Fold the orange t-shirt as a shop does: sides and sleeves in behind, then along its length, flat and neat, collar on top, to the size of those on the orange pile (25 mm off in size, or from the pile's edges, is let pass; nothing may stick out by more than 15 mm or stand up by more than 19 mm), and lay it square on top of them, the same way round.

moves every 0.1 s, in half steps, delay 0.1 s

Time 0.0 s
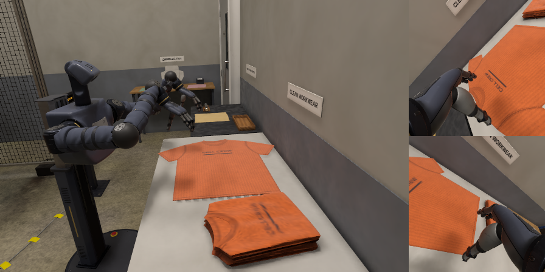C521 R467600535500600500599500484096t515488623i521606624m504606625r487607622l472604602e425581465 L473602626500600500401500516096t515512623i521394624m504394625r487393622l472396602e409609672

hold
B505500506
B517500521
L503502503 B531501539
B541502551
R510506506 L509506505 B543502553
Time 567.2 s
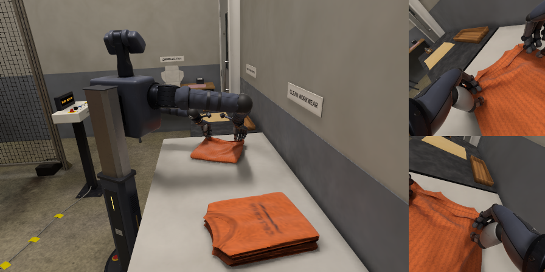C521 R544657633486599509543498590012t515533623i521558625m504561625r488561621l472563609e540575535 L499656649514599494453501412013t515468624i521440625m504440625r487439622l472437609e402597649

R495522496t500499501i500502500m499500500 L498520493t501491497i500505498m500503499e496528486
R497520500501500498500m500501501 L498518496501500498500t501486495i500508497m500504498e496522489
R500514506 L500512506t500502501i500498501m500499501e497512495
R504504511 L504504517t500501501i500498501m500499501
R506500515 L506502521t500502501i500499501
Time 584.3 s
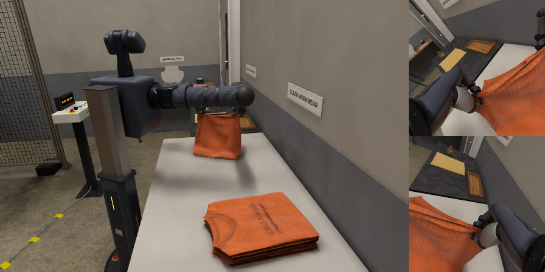C521 R541614624485599507541500591001t516532624i522549625m502547626r488547622l472549609e539562518 L493615641515599493458500409004t516470624i521452625m507451626r487453622l472451609e402576656

R488454474 L488456477500502500500e505446504
R488454477 L487456478e502438504
R490454478e498500490 L488454480e500438503
R490454478498502499500e493494486 L490452481499502502500e500440497
R488456480e494490485 L490454481e501444496
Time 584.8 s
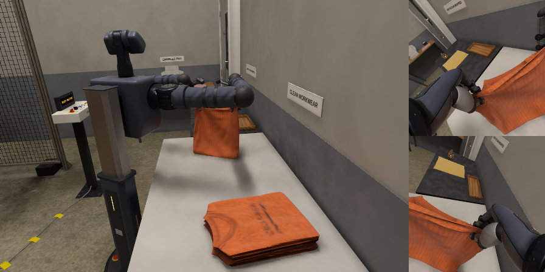C521 R537602617485599507541500591001t516532624i522549625m502547626r488547622l472549609e537561511 L490602635515599494457501410004t516470624i521452625m507451626r487453622l472451609e402562657

R491454482 L490456484e498454496
R493456486499500502500 L492456488e495454496
R495458490 L494456492e494450495
R495460493 L495458493e494458495
R495460496 L495460496
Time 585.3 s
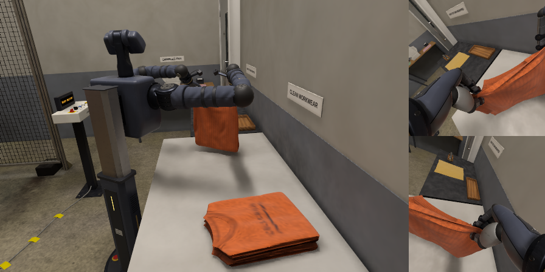C521 R535590613485599507542500591001t516532624i522549625m502547626r488547622l472549609e536560509 L488590631515599493457500410004t516470624i521452625m507451626r487453622l472451609e402547656

R498460499 L497462497
R498464499 L498464499e495466493
R498468499 L498468499e492456491
R498470499 L498468499e494466492
R498472499 L498472499e497480495
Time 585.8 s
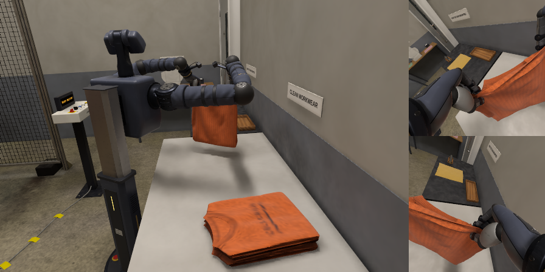C521 R535580612485599507542500591001t516532624i522549625m502547626r488547622l472549609e536558510 L487580630514599493457500410004t516470624i521452625m507451626r487453622l472451609e401538654

R498476499 L498476499
R500486500
L499496502
hold
hold
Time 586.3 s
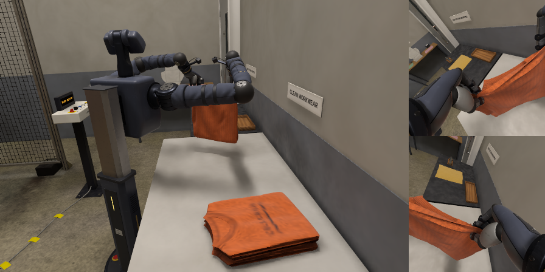C521 R534575612485599507542500591001t516532624i522549625m502547626r488547622l472549609e537557512 L487575630514599493456500410004t516470624i521452625m507451626r487453622l472451609e400535653

hold
hold
hold
hold
hold
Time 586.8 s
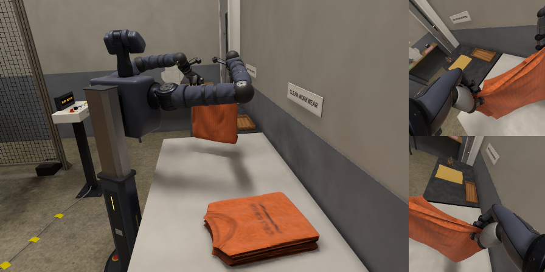C521 R534575612485599507542500591001t516532624i522549625m502547626r488547622l472549609e537557512 L487575630514599493456500410004t516470624i521452625m507451626r487453622l472451609e400535653

hold
hold
hold
R499498502
R495498509 L497498510
R493498518500502500500 L493496520500502500500
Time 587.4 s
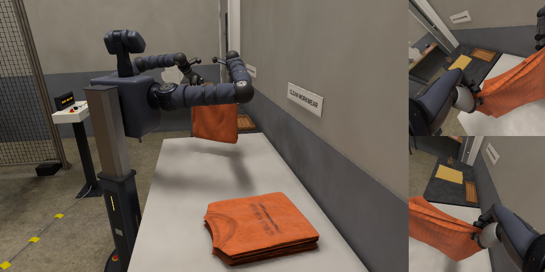C521 R534575612485599507542500591001t516532624i522549625m502547626r488547622l472549609e537557512 L487575630514599493456500410004t516470624i521452625m507451626r487453622l472451609e400535653

R491498526 L490496531
R489496532500502500500 L489498538500502500500
R486496535 L489498541500502500500
R486496535500502500500 L488496542500502500500
R486496538500504500500 L487494544501504498500
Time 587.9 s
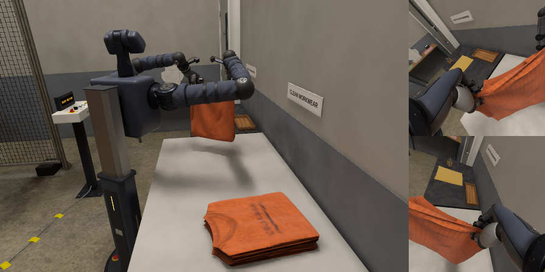C521 R531574621485599507543500590001t516532624i522549625m502547626r488547622l472549609e538555519 L485574640514599493455500411004t516470624i521452625m507451626r487453622l472451609e395537657

R485496542500504500500 L486494548
R484496544 L484496550500502500500
R484496544501502498500 L486496551498504499500
R485494542501504498500 L486496548
R485494540500504500500e499484538 L487494547500502500500
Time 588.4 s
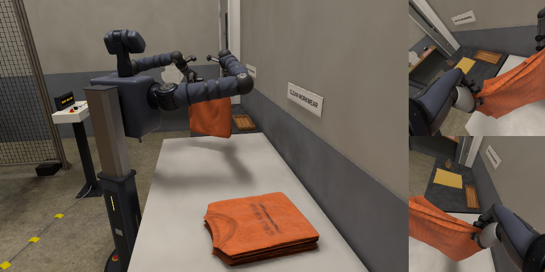C521 R527573632486599508546500589001t516532624i522549625m502547626r488547622l472549609e540552531 L481573653515599492452500412004t516470624i521452625m507451626r487453622l472451609e387539661

R486496538500504500500e497482537 L488494545500502500500e475500508
R487494537 L488496542500504500500
R487494534500502500500 L488496539
R487496531500502500500 L490496536
R491498526 L491496532500502500500
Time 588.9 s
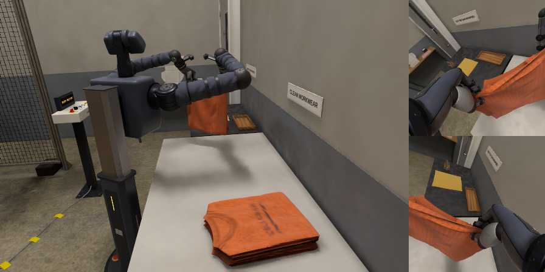C521 R524572643485599508548500588001t515532624i522549625m502547626r488547622l472549609e539548542 L478572665514599492450500413004t516470624i521452625m507451626r487453622l472451609e381540664

R493498520502502501500 L492498525
R495498512 L495498512
hold
R500498497 L498498499
hold
